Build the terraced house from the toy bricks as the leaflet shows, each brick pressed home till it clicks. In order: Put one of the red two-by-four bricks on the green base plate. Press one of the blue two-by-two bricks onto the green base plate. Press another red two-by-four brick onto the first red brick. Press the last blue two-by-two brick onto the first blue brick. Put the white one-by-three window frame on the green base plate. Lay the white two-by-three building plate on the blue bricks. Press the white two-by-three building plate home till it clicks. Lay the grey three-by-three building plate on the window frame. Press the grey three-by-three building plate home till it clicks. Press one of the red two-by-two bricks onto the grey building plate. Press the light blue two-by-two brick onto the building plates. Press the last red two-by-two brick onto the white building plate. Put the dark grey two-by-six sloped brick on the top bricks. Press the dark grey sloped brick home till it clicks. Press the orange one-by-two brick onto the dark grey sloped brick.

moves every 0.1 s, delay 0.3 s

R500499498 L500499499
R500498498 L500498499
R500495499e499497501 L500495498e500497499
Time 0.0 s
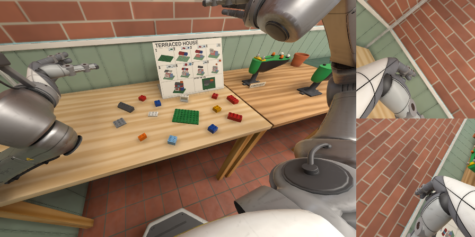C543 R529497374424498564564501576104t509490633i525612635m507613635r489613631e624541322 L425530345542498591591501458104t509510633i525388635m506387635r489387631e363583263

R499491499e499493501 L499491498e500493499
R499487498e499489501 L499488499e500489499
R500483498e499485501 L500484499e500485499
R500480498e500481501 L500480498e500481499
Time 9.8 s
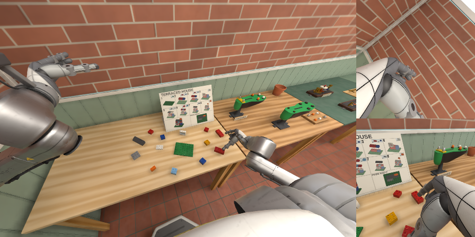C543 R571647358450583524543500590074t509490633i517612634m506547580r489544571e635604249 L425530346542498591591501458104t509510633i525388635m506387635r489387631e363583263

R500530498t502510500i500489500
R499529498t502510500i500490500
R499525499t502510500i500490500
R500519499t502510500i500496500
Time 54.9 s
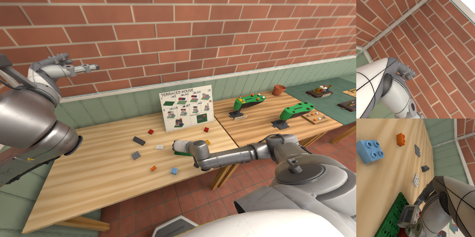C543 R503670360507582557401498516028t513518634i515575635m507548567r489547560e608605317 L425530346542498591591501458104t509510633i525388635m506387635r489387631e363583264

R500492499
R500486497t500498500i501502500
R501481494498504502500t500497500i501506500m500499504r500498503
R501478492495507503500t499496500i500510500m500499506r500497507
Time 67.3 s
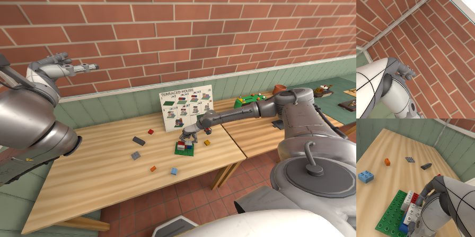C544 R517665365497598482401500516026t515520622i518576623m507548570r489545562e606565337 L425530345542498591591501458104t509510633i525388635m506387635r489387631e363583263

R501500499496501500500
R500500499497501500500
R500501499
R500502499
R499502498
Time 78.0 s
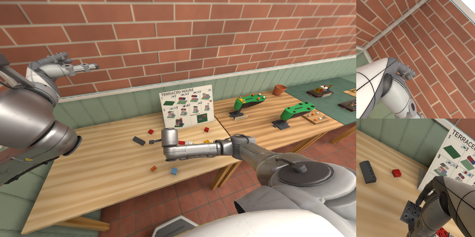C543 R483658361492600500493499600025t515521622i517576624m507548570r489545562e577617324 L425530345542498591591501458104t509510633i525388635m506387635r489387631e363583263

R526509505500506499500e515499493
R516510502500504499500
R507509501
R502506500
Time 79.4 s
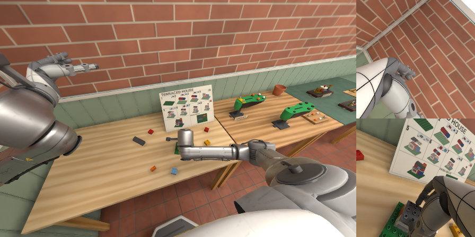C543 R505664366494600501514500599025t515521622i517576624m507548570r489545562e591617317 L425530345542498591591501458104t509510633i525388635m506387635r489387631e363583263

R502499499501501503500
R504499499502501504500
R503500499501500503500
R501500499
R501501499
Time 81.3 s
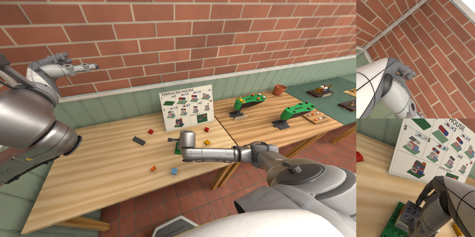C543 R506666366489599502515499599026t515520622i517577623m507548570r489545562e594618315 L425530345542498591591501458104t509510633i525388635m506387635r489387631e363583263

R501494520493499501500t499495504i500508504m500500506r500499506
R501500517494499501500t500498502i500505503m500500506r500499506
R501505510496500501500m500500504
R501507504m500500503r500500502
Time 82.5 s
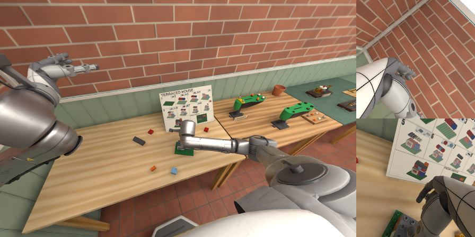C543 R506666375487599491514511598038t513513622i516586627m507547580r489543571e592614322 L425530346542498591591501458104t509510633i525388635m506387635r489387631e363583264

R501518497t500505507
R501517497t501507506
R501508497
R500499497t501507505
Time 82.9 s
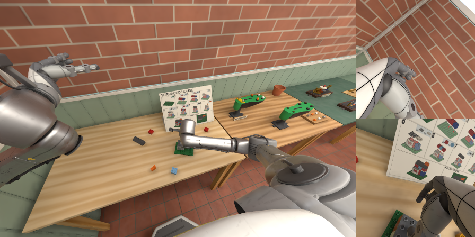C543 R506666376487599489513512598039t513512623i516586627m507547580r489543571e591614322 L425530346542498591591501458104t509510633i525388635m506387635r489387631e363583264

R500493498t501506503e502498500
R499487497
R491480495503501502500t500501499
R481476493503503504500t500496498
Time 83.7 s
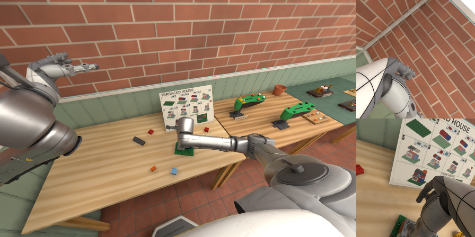C543 R500656372483598494516509598033t514518627i516586627m507547580r489543571e590613322 L425530345542498591591501458104t509510633i525388635m506387635r489387631e363583263

R491497497
R498499498500500501500
hold
hold
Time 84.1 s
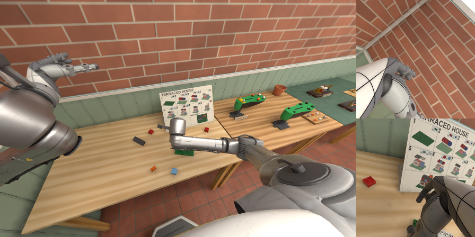C544 R489654371477597497521508597036t514515626i516586627m507547580r489543571e581617323 L425530345542498591591501458104t509510633i525388635m506387635r489387631e364583263

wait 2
Rt500499501i500501501
Rt499495504i499507505
Rt497486508i499516508
Rt496481506i500521505
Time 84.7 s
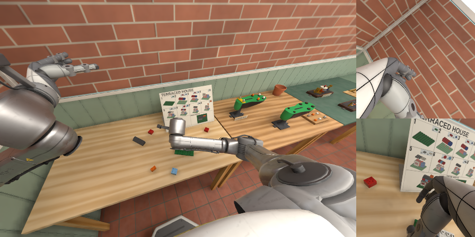C543 R489654371477597497521508597036t513515626i516587627m507547580r489543571e580617323 L425530345542498591591501458104t509510633i525388635m506387635r489387631e364583263

Rt497483503i501516501
hold
Rt499495499
hold
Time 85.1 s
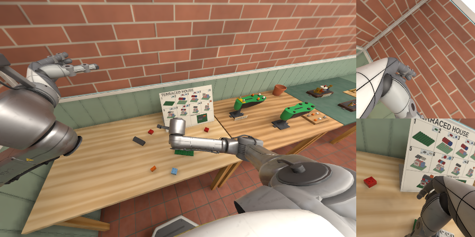C543 R489654371477597497521508597064t510498634i515608635m507547580r489543571e580617323 L425530345542498591591501458104t509510633i525388635m506387635r489387631e363583263

hold
R493498498501501501500t501505501i500497501
R483497499501502502500t501509501i500493501
R474498505502504504500t502511501i500491501
R467499513503506507500t502510500i500490500
R460502523505508510500t502509500i500491500e465506504
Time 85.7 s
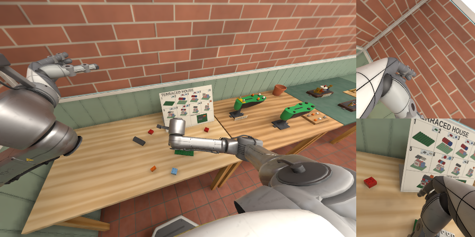C543 R488654371476597498521508597072t509492633i516611635m507547580r489543571e579617323 L425530345542498591591501458104t509510633i525388635m506387635r489387631e363583263

R458504530507510512500t502509500i500490500e462505503
R459506533508510512500t502510500i500490500e460505500
R462508533509510512500t500503500i500497500e461504498
R467511529508509511500t501517498i501483498m500500498r500500498e464503497
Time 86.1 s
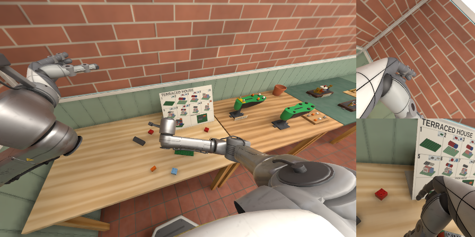C543 R473654377467594504529506595051t511505634i516598636m507547580r489543571e567620324 L425530345541498591591501459104t509510633i525388635m506387635r489387631e364583263

R473514524507507509500t500499500i500498500m500499500r500500501e468502496
R481517517505506506500t499500500i500497500m500500501r500500501e474502495
R489519511504504504500t499495500i499505500r500500501
R495516506503502503500t500499500i500502500
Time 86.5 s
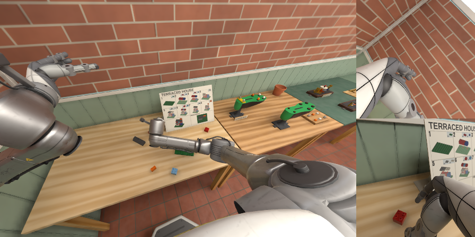C543 R456657392453586519542502591035t513516634i516587635m507547580r489543571e550622324 L425530345541498591591501459104t509510633i525388635m506387635r489387631e364583263

R499512502502501502500
R501507500501501501500
hold
hold
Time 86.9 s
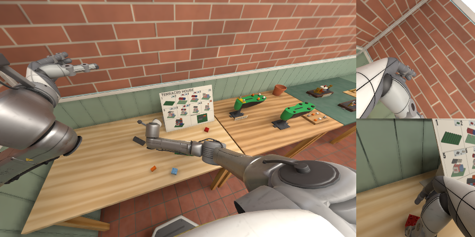C544 R449665398449582527547500588035t513515634i516586635m507547581r489543572e542623322 L425530345541498591591501459104t509510633i525388635m506387635r489387631e364583263

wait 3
R502499499
hold
R502499500
hold
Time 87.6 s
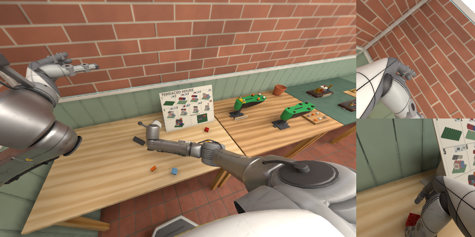C543 R449667398449581528548500588036t513515634i516587635m507547581r489543572e541623321 L425530345542498591591501458104t509510633i525388635m506387635r489387631e364583263

hold
R500503499t500501500i500498500
R499507500t501505500i500495500
R500511500t501504500
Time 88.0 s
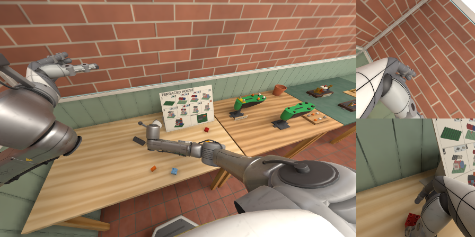C543 R449667398449581528548500588036t513515634i516587635m507547581r489543572e541623321 L425530345542498591591501458104t509510633i525388635m506387635r489387631e364583263

R501513499i500495500
R501511499t501502500i500495500
R501507499t501503500i500495500
R501503499t501503500i500495500
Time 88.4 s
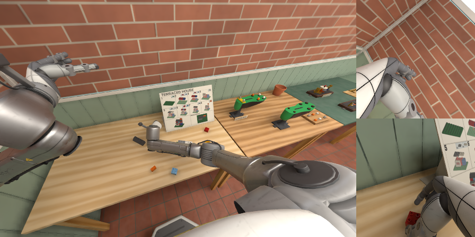C543 R449670399449581528548500588030t513518634i516583635m507547581r489543572e540624320 L425530345542498591591501458104t509510633i525388635m506387635r489387631e364583263

Rt501504500i500495500
Rt501504500i500495500
Rt501504500i500495500
Rt501504500i500495500
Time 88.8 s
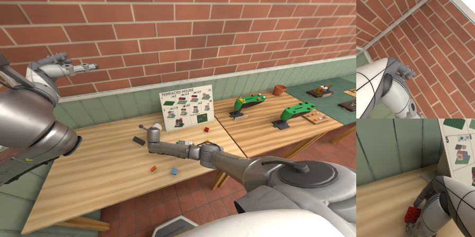C543 R449674398449581528548500588025t514521634i517577635m507547581r489543572e539625319 L425530345542498591591501458104t509510633i525388635m506387635r489387631e364583263

Rt501504500i500495500
Rt500507499i500493498m500500499
Rt502523494i503477492m500500497r500500497
Rt504537486i507464483m500500496
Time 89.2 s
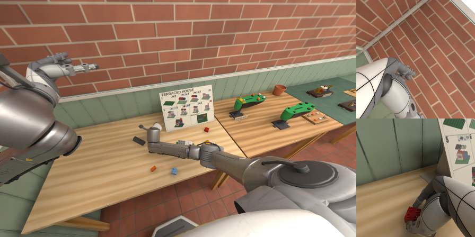C543 R449674398449581528548500588017t514526634i517571636m507547581r489543572e539625319 L425530345542498591591501458104t509510633i525388635m506387635r489387631e364583263

Rt505542482i508461480r500500497
R501498499t505543481i508460479m500500497r500500497
R501491499t505542482m500500497r500500497e501496505
R502483499t505541482m500500497r500500497e504495507
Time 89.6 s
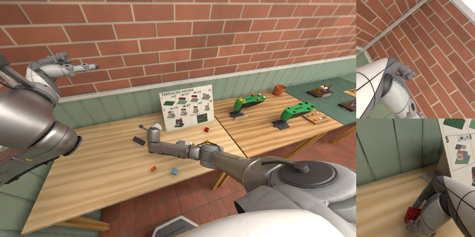C543 R449674398449581528548500588014t515528634i516569635m507548577r489543569e539625319 L425530345542498591591501458104t509510633i525388635m506387635r489387631e364583263

R507474497500498500500t505541482m500500497r500501497e512495507
R513467494500496500500t505541482m500500497r500501497e521496507
R526467487500494500500t505541482m500500497r500501497e538499505
R539471479500492501500t505541482m500500497r500501497e552501501
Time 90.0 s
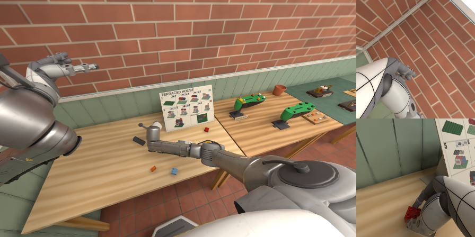C544 R449669398449581528548500588014t515529634i517569635m507548574r489544565e541624320 L425530345542498591591501458104t509510633i525388635m506387635r489387631e364583263

R549480475499491501500t505541482m500500497e562500495
R553488473499489500500t505541482m500501498r500501499e567496490
R554495472500488500500t505541482m500501498r500501499e568493486
R554498471500489500500t505541482e567489483
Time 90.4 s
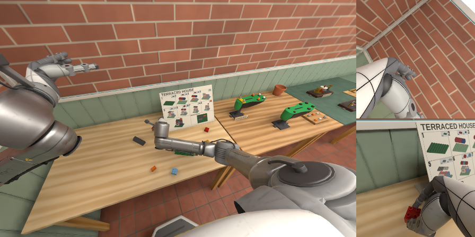C544 R462656391446581523539500592014t515529634i517569635m507548570r489545561e557624322 L425530345542498591591501458104t509510633i525388635m506387635r489387631e364583263

R550500473499490500500t505541482e561486482
R545501476499491501500t505541482e554483482
R539503479499493501500t505541482
R534504481499494500500t505541482
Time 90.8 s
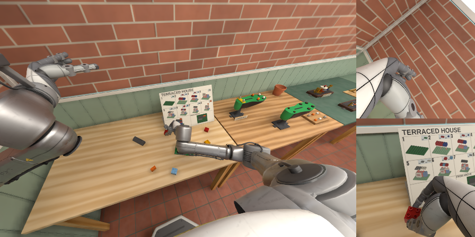C543 R485654379443581514524500597014t515529634i517569635m507549567r489546560e586621316 L425530345542498591591501458104t509510633i525388635m506387635r489387631e363583263

R527505484500496500500t505541482
R520506489500498500500t505541482
R511507494t504541482
R503508497500499500500t504541482
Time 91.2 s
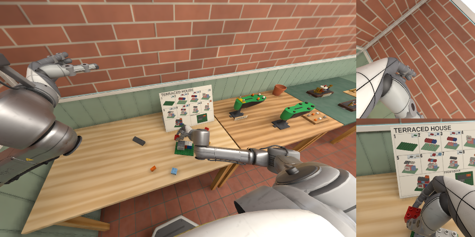C543 R501655370442581507514501599014t515529634i517569635m507549567r489546560e607614307 L425530345542498591591501458104t509510633i525388635m506387635r489387631e363583263

R500505498t504541482
R500501499t504541482
Rt504541482
Rt504541482
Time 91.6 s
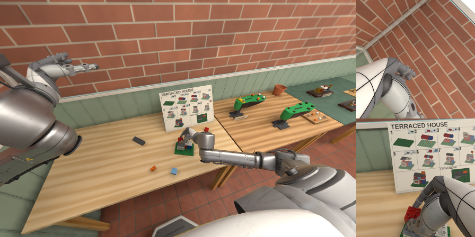C543 R505659368442581506512501599014t515529634i517569635m507549567r489546560e612613302 L425530345542498591591501458104t509510633i525388635m506387635r489387631e363583263

Rt504541482
Rt504541482
R499499499t504541482
R498499499t504541482
Rt504541482
Rt504541482
Rt504541482
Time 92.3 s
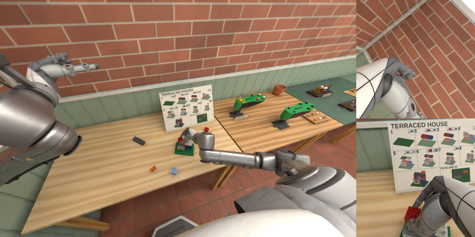C543 R505659368442581506512501599014t515529634i517569635m507549567r489546560e612614302 L425530345542498591591501458104t509510633i525388635m506387635r489387631e363583263

Rt504541482
R501500499500501500500t504541482
R501501498500502499500t504541482
R500502498t504541482e497501502
R500502499t504541482e498500502
R500502499t504541482e499500501
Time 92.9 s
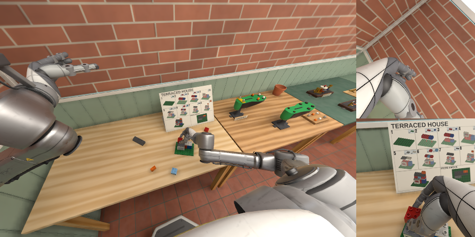C543 R505659368442581507512501599014t515529634i517569635m507549567r489546560e611614302 L425530345542498591591501458104t509510633i525388635m506387635r489387631e363583263

R500502499t504541482
R500502499t504541482
R500503499t504541482
R500506499t504541482
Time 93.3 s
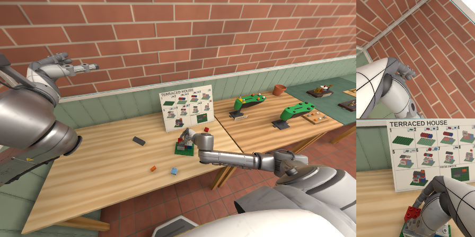C543 R505661368442581507514501599014t515529634i517569635m507549567r489546560e611615302 L425530345542498591591501458104t509510633i525388635m506387635r489387631e363583263

R501509499t504541482
R501510499t504541482
Rt504541482
Rt504541482
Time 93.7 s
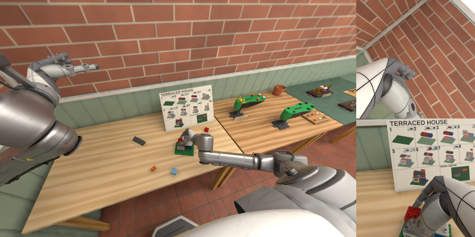C543 R505661368442581507514501599014t515529634i517569635m507549567r489546560e611615302 L425530345542498591591501458104t509510633i525388635m506387635r489387631e363583263

Rt504541482
Rt504541482
R500505499t501522493i503478492
R500501499t500501500i500499500
R500500499t500499500i500501500
R500500499
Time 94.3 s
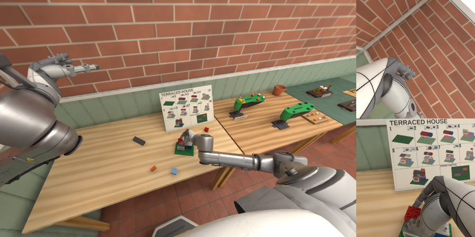C543 R505662368442581508514500599014t515529634i517569635m507549567r489546560e610616302 L425530346542498591591501458104t509510633i525388635m506387635r489387631e363583264

R500496498i500501500
R500490498t500500499
R499484495t499497500i500504500m500500501r500500501
R498479488500501499500t499493500i500508500m500499506r500498505e502494505
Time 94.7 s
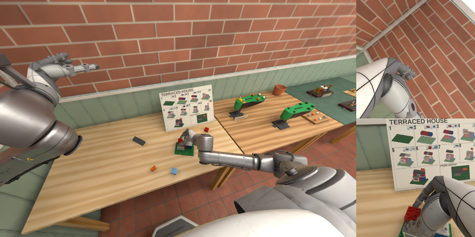C543 R505662368442581507514501599018t515526634i517571636m507549567r489546560e610615301 L425530345542498591591501458104t509510633i525388635m506387635r489387631e363583263

R495480475500502499500t499492501i500510500r500499506
R492486460500503499500t499491500i500511500m500500506r500499506e496511491
R489492450500504498500t499495500m499500506r500499506e490520485
R488497445500504497500i499504500m499499506r500499505e484526480
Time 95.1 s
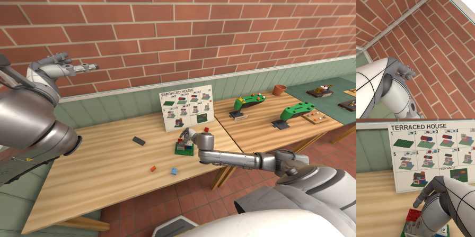C543 R504656365443582508514501599023t514523634i517576636m507548569r489545562e611614302 L425530345542498591591501458104t509510633i525388635m506387635r489387631e363583263

R488502446500504497500e481528476
R489507449499504497500m500500502e480527474
R490513456499503498500e482523475
R492519465499502499500e487518477
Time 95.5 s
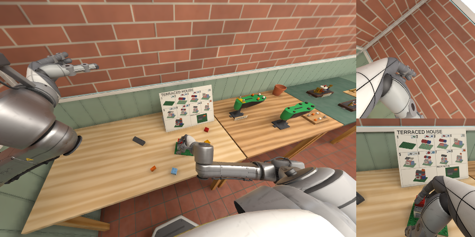C543 R500652346446583511520500598035t513515634i517587636m506547578r489544570e608621296 L425530345542498591591501458104t509510633i525388635m506387635r489387631e363583263

R495523476499502499500e491512481
R497523486e495507487
R499520492500501499500e498504492
R500515496
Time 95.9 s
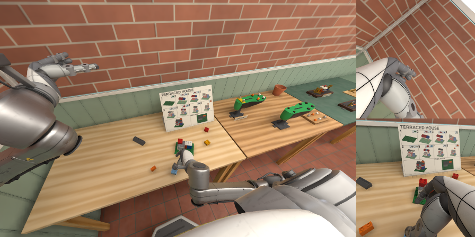C543 R496657327449585513525500597036t513515634i516587636m506547580r489544571e601631285 L425530346542498591591501458104t509510633i525388635m506387635r489387631e363583263

R500509498
hold
R501500499
hold
